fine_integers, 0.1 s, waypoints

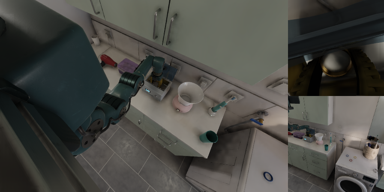R -87 522 923, 0 1 -100, 100 3 0, 57. Base. Camera 159 51 1640, -30 38 -87, 78 62 0
-8676,52198,92268,-21792,-22541,-144,5740,0,0,0

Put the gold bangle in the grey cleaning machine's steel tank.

-8602,52243,92413,-21797,-22546,-134,6986,-1,10,5
